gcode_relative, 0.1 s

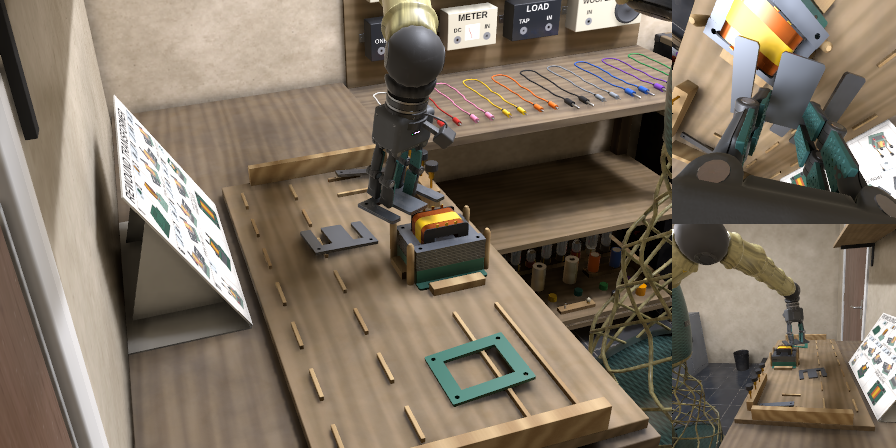R 755 -158 163, 4 -20 -98, 98 18 1, 39. Camera 1353 738 728, -41 -76 -51, -86 50 -5

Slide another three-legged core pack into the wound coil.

G91 G1 X-17.4 Y-13.9 Z0.7 A0.8 B-0.3 C-4.1 S29.4
